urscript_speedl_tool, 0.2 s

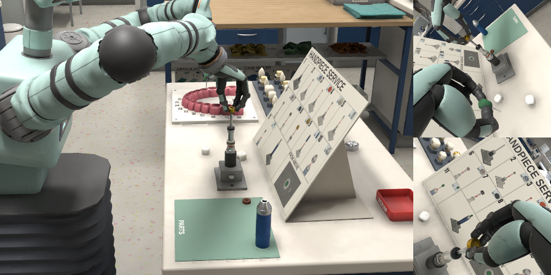R 56 455 1206, 0 100 0, 90 0 43, 11, tips 12 27 105, 20 51 105, 5 50 105. L 2 458 1412, 0 100 0, -40 0 92, 4, tips 15 -27 90, 16 -48 92, 5 -38 54. Base. Camera 642, 0 40 91, 100 0 0

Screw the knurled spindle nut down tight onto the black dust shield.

speedl(in_tool([0.000, -0.003, 0.020, 0.00, 0.00, 0.00]), a=5) # right
rq_move(255) # right
set_thumb([0.000, 0.000, 0.000]) # right
set_index([0.000, 0.000, 0.000]) # right
set_middle([0.000, 0.000, 0.000]) # right
speedl(in_tool([-0.001, 0.002, 0.000, 0.00, 0.00, 0.00]), a=5) # left
rq_move(255) # left
set_thumb([0.000, 0.000, 0.000]) # left
set_index([0.000, 0.000, 0.000]) # left
set_middle([0.000, 0.000, 0.000]) # left
set_base([0.000, 0.000, 0.00])
